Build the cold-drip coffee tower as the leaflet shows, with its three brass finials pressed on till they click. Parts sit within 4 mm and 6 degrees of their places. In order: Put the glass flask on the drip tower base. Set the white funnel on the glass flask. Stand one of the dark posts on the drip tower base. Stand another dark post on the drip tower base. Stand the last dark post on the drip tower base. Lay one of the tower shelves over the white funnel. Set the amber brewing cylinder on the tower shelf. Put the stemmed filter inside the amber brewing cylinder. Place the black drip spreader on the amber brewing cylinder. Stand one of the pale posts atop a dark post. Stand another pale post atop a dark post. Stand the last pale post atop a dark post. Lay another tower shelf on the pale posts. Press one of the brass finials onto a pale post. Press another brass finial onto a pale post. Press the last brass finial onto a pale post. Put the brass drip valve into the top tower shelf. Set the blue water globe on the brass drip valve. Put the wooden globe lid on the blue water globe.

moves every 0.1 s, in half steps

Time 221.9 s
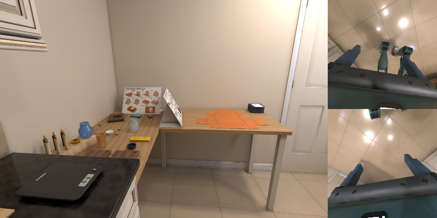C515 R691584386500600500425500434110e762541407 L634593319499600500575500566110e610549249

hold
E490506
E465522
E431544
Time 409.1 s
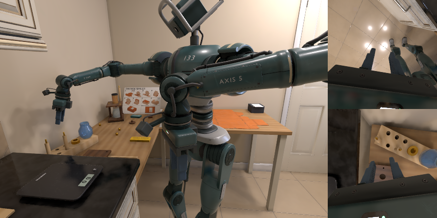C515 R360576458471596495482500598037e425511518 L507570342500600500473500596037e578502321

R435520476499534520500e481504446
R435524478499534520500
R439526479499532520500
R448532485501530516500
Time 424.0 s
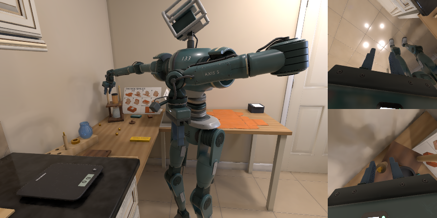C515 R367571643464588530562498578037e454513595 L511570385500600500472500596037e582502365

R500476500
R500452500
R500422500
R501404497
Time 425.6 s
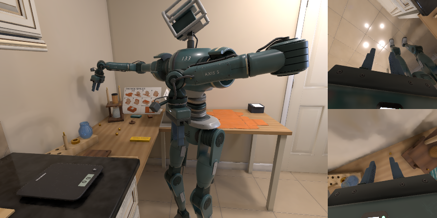C515 R361555584460590514529499596037e456513597 L511570385500600500472500596037e582502365

R489526385497478497500
R490526387497478497500
R490526387499480498500
R492526386499480498500
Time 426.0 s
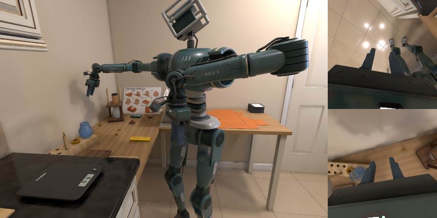C515 R359561560460591507515499599037e450511591 L511570385500600500472500596037e582502365

R490524387499480496500
R491524389499480496500
R490526387499480498500e456488448
R493526388499480498500e457486445
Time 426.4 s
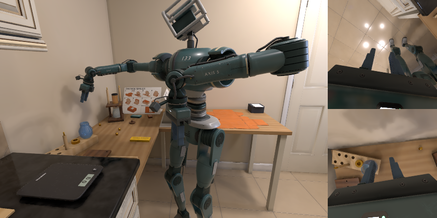C515 R357567537461592501500499600037e440509582 L511569385500600500472500596037e582501365

R490522387499480498500e455488437
R493524388499480498500e455498433
R492526386499480498500
R492526386499480498500
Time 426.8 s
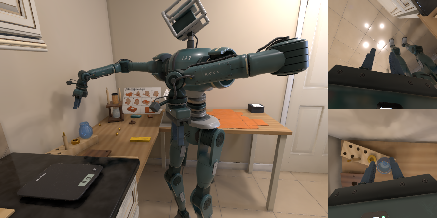C515 R356572513463593495486500599037e431508568 L511570385500600500472500596037e582502365

R490524387499480498500
R493526388499480496500
R493530388501480496500
R492534393501480497500
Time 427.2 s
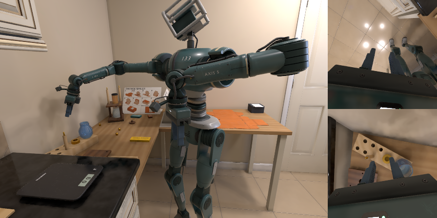C515 R354578490467594490472500596037e425510550 L511570385500600500472500596037e582502365

R494542405500482500500
R494548424500484500500
R495546451
R497540473
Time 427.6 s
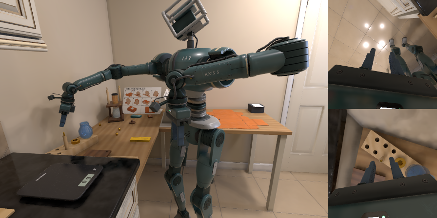C515 R353587476469594488463500593037e423516534 L511570385500600500472500596037e582502365

R499524492
hold
hold
hold
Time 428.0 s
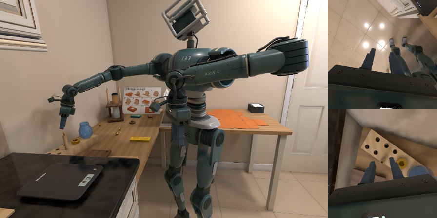C515 R353589475468594488463500593037e423517532 L511570385500600500472500596037e582502365

R497522499
R496542495
R498560494
R499562496
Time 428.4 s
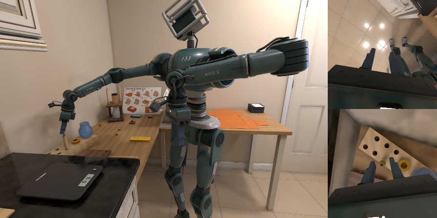C515 R352598474468594488463500593037e423521529 L511570385500600500472500596037e582502365

R499566498
R499562498
R499552498
R499536498
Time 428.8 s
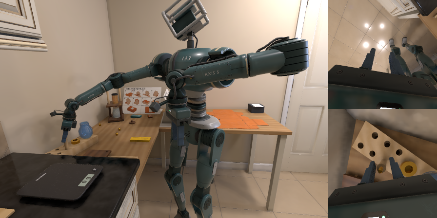C515 R352610474468594488463500593037e425529523 L511570385500600500472500596037e582502365

R500518500
hold
hold
R501500502500500500463
hold
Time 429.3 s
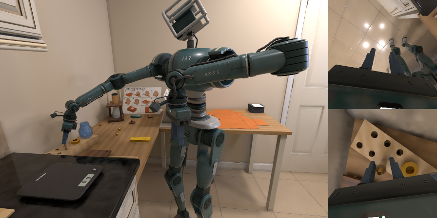C515 R353611474468594488463500593034e426531522 L511570385500600500472500596037e582502365

hold
hold
hold
hold
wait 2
